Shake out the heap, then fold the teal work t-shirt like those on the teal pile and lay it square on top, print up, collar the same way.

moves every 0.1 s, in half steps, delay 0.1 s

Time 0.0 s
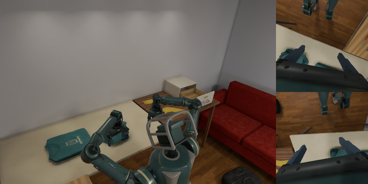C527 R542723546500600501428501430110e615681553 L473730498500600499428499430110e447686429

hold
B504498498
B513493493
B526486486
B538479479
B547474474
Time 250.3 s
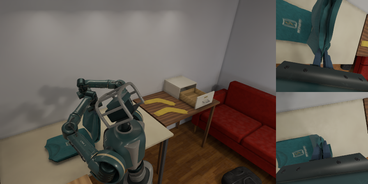C527 R401709597506593537581474552008e471667591 L430710552506593536582475552009e412677461

R516506512506500492500 L518504512506500490500
R519506516508500490500 L519506516508500490500
R521508515506500490500 L519508516508500490500
R515514508 L515516508
R505522503501500498500 L507522504
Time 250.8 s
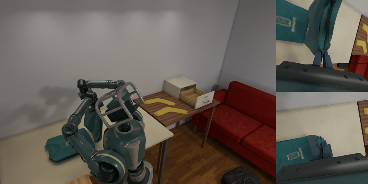C527 R406711600513591540579466551008e473668592 L434711555513590541579466550009e411681462

R502526501 L502526501
R500524500 L500524500
R488516493497500505500e499498498 L488514493497500505500
R475506486494500510500 L475506484494500510500
R470500481493500512500 L470500479493500512500
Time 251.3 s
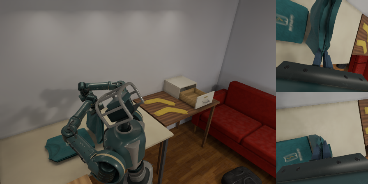C527 R404717599511591539580469551008e472669592 L433717555511591540580468551009e410682461

R470500479492500515500 L470500479491500513500
R468500480492498515500 L470500481491500513500
R470500481492498515500 L470502481491500513500
R470500479493500512500 L468502480491500513500
R468500480492500510500 L467500478492498510500
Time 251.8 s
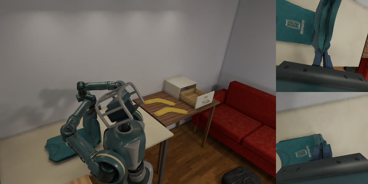C527 R396717594499595532583483553008e470669592 L425717549500595532583482553009e410679459

R465502478492500508500 L467500478492498510500
R468502480492500510500 L468500480492500510500
R468500480492500510500 L468500480492500510500
R468500480492500510500 L468500480492500510500
R467500478492500510500 L467502478492500510500
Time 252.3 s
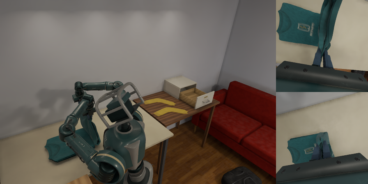C527 R388717588491596526584493554008e465670590 L416717544491596526584493554009e409677456

R468502480492500510500 L470502479492500508500
R473508483494500510500 L473508483494500508500
R477516485494500508500 L475514486494500508500
R477518485494500508500 L477520485493500506500
R477520485495500505500 L477520485495500505500
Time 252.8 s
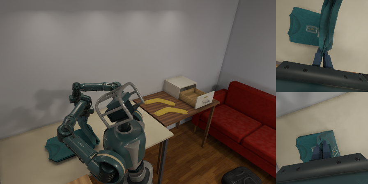C527 R380720584484597520584503554008e462671589 L409720539484597520584503554009e407676454

R477518485495500505500 L477520485495500505500
R477520485495500505500 L479520485495500505500
R478520487496500507500 L479520485495500505500
R478518489496500507500 L480518487495500505500
R488510493 L485510492
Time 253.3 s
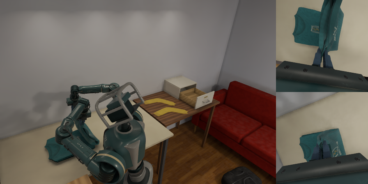C527 R375725580479596516584509553008e459674588 L403725535480597516584508553009e405678452

R495502497 L495504497499500502500
hold
hold
hold
hold
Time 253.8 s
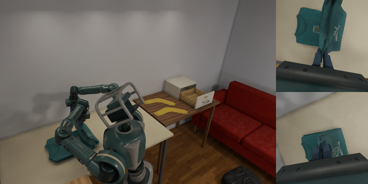C527 R373726579478596515584511553008e459674588 L402726535479597515584510553009e405678452

L500498500
R500500500 L501496502
hold
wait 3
R498500499498500501500 L492500494499500502500
R493500498497500503500 L485500490
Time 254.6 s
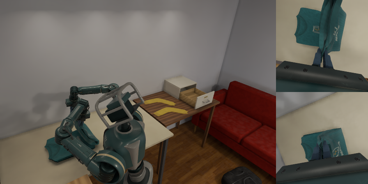C527 R373726579478596515584511553008e459674588 L401726535478596515584511553009e405678452

R491498496 L480498489497498505500
R491498496499498502500 L481498491
R491498496499498504500 L481498491497500505500
R491498496497500505500 L480500489
R493498496 L480500489497500503500
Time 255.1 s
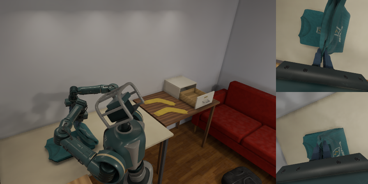C527 R371726578475596513583514554008e458674588 L396726532475596513583514553009e404677450

R493498496497500503500 L483500490497498503500
R495500497 L490498494
R498500499 L497498497
hold
hold
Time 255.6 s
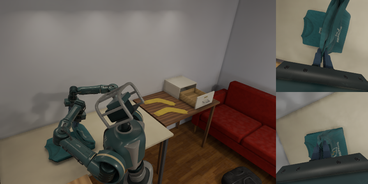C527 R370726578475596512583516553008e457674588 L394726530474596512583516554009e404677449

L500500500
hold
hold
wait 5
R490512494 L490512494499500502500
R478524489499500502500 L481524491
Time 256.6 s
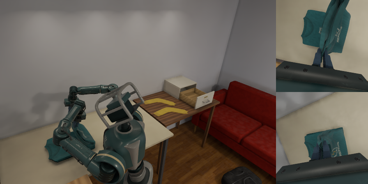C527 R369726577474596512583516553008e457675587 L394726530474596512583516554009e404678449

R472532487497500505500 L474532488497500503500
R472530487 L474530488
R474528486497500505500e480506489 L476530488497502505500
R475530486 L478530487
R475530486497500503500 L476530488497500503500
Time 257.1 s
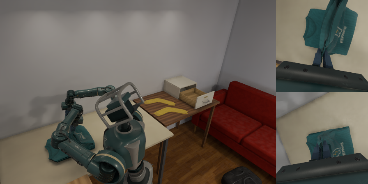C527 R362734573472595510583519553008e451677584 L387735527471595510583519552009e401681446

R474530488497500503500 L476530488497500503500
R474528488497500505500 L478530489497500503500
R476528488 L478528489497500505500
R475528486497500505500 L478528489
R475530486 L480530489499500502500
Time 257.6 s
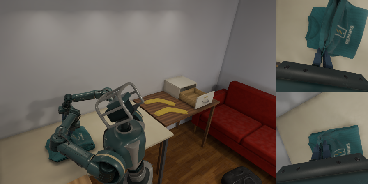C527 R356742570470595507582522553008e446682581 L381743524469595508582523552009e400685445

R476528488497500505500 L480528489497500505500
R476528488 L478528489
R476528488499500504500 L478528489
R475530486499500504500 L478528489499498502500
R476528488497500505500 L480528489497500505500
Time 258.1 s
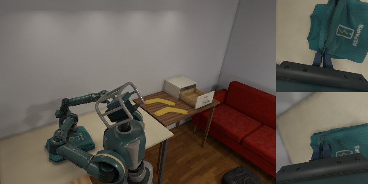C527 R349750567467594506581525552008e441686577 L376750521467594506582525552009e398689443

R478528487497500505500 L482528488497500505500
R480526487499500504500 L482528488499500504500
R480528487499500504500 L480528487499500504500
R480528489499500504500 L480528487499500504500
R480528489499500504500 L482528488499500504500
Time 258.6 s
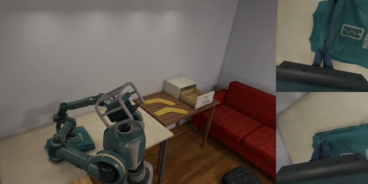C527 R344758563464593505581529552008e436691574 L371758518464593505581529551009e397692442

R480526487499500504500 L482528488499500504500
R480526489499500504500 L482524488499500504500
R488516493 L488516493
R495506497 L495506497499500502500
hold
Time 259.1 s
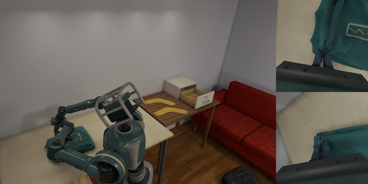C527 R340763561462592504580531552008e434695570 L368763516462592505580531551009e397695441

hold
hold
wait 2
R493510496 L495510495
R486520493499502502500 L487520491
R483526490 L482526488
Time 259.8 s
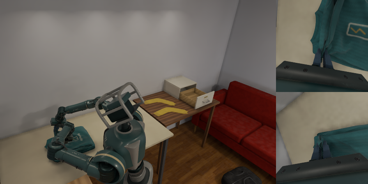C527 R339765560462592504580531551008e432696569 L367765515461592504580531551009e397696440

R483526490 L483524490499500502500
R484524488499500504500 L485524490
R485526490 L485524490499500502500
R485524492499500502500 L485524492
R488524493499500502500 L488524493499500502500
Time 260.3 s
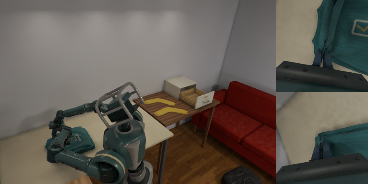C527 R335772557460592504580533551008e429702563 L363772512460592504580532551009e396700439

R488522493 L488522493497500503500
R488522495499500502500 L488522493
R488522493 L490522492499500502500
R490522494499500502500 L492522494
R495516495 L495516495
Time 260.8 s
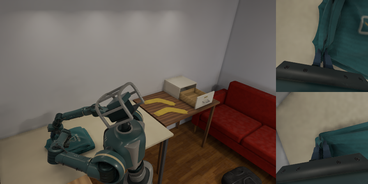C527 R332777556459591503579534550009e427706559 L360777511459591503579534550009e396703439

hold
hold
hold
R501500502499500498511 L499500498498498499511
R499494502 L499494498497498497500
R496492499499500498500 L497492497
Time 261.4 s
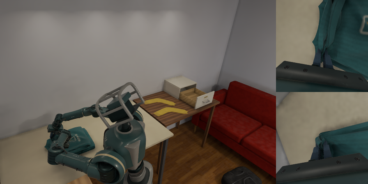C527 R332777556459591503579534550020e427706559 L359776510459591502579534551019e396702439

R493492496499500498513 L495490495500500500512
R490492492 L492492494500500500500
R490494492500498500516 L490494494500500500515
R490494494 L488494493
R490496492 L488494493
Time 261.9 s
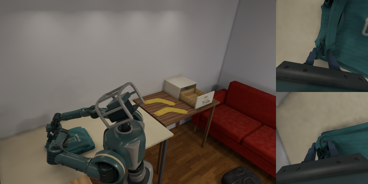C527 R330775555460591502579534551045e425707554 L358775509460591502579534551044e396701438

R492498494
L498498499
R501500502
hold
hold
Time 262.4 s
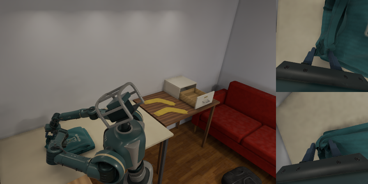C527 R329774554460591502579534551045e424707552 L356774508460591502579534551044e396701438

hold
R500500500500502500510 L500500500500500500510
R495498497501502502500 L495500497501500502500
R492498494499500504500 L491500496501500504500
R490498492500500506500 L488498495499502504500
R490500492500502506500 L488498495499502504500
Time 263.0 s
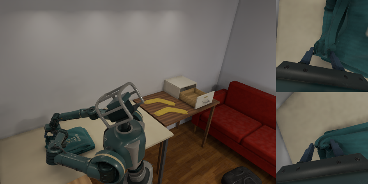C527 R328774553458591502579536550055e424707552 L355774508458591502579535551054e396701437

R490498492502502506500 L486498495502502506500
R490498492502502506500 L488498495502500506500
R490498492500502506500 L488498495500500506503
R490498492 L488498495500502506500
R490500492499500504500 L488500495500502506500
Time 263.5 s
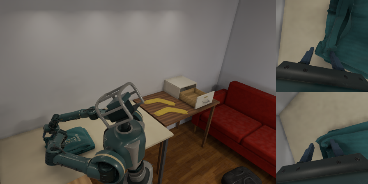C527 R325773551453588503578540549055e424707550 L352773507453588503577539550057e395700436

R490500492500502506500 L488500493500502506500
R490500494500502506500 L490500492500500506500
R488498495500502506500 L490498492500500506500
R488500493500502506500 L490500492500502506500
R488500495502502506500 L490500492
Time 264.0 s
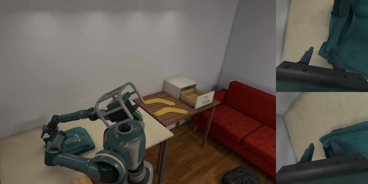C527 R322773549449586504576544548055e424708549 L349773505448586503576544549057e395700434

R490500494502500506500 L490500494499502504500
R490500492500502506500 L488500495500502506500
R488500493500502506500 L488502493500502508500
R488500493500502506500 L487500491
R490500494500502506500 L490500492500500506500
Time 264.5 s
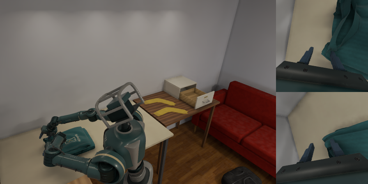C527 R319773547444583505574548547055e423709547 L346773503444583504574548547057e394700433

R490502494500502506500 L490500494500502506500
R490502492500502506500 L490502494500502506500
R488502493500502506500 L488502493500502506500
R488502493500502506500 L490502492500502506500
R490502492500502506500 L490502492500502506500
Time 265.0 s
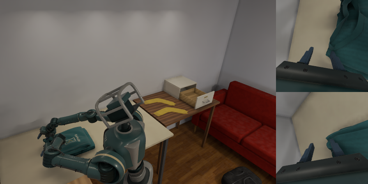C527 R317773546440580505572552545055e422711544 L343773501440580505572552546057e394700431

R490500492500502506500 L488502493500502506500
R490502494500500506500 L488502493500502506500
R488502495500502506500 L490502492500502506500
R488502493500502506500 L490502494
R490502492500502506500 L490502494499502504500
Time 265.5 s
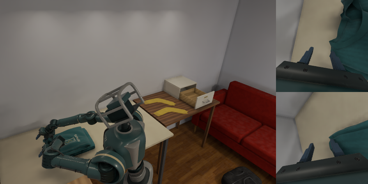C527 R314774544435576506570556544055e422713540 L341773499436576506570556545057e394700430

R493502496
L498500499501500502500
hold
hold
R503470497502500499523 L501470498501502502520
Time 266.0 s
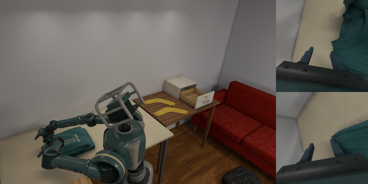C527 R313774543434575506569558544055e422714538 L339774499434575506569557544057e394700430

R509440494504500501540 L503440495502502501540
R522430504503500497540 L518430499503500497540
R535444515503500489540 L537444507503498489540
R540450526504498484532 L547450512502498485535
R542450526506498482500 L551452513504498482500
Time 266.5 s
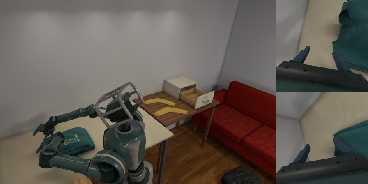C527 R318760545437577509571553546092e425698554 L345760499437577508571553546089e393691425

R542450524504498482500e517450533 L553452513504498482500
R542450524504496484500e518448530 L553452513504496482500
R542450526504496484500e518454528 L551450513504496482500
R542450526506498482500e518462522 L551452513504498482500
R542448524506498482500 L551450513504498482500
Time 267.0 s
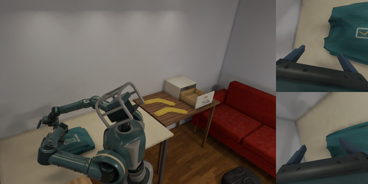C527 R329747551449585511577540549110e430685562 L358747503450586509577540549110e394684424

R542450524504498484500 L553452513502496483500
R545458529504498484500 L556460516502498483500
R550470532504498482500 L560470517501498481500
R550476532506498482500 L560476517499498480500e507484519
R550478532506500484500 L561478519499498480500e508484521
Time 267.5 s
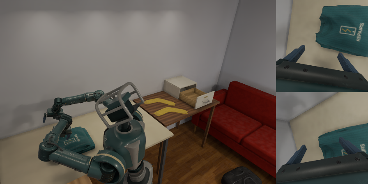C527 R341736559462591514581526552110e436678568 L373736506464593510582526552110e396679427

R552478534506500484500 L561478519499498480500
R552478534504500482500 L563476518499498480500
R552478534504498482500 L561476519499498480500
R552476532504498482500 L561478519499498480500
R538484525503500487500 L543484513500498484500
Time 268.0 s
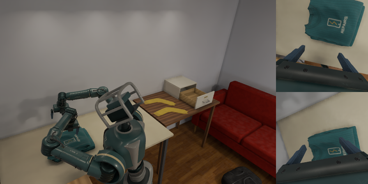C527 R355730568476595519584511554110e442673574 L389730511482598508584511553110e397677432

R517492510 L520494505
R502500501
hold
hold
hold
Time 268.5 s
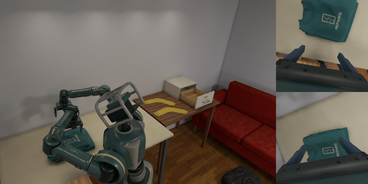C527 R358728570480596519584507554110e443672575 L393729513487599508584507554110e398677433

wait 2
L498502501
hold
L500500500
hold
R498506494500498500460 L500504500498498501460
R495524481496492501460 L496524501497492503460
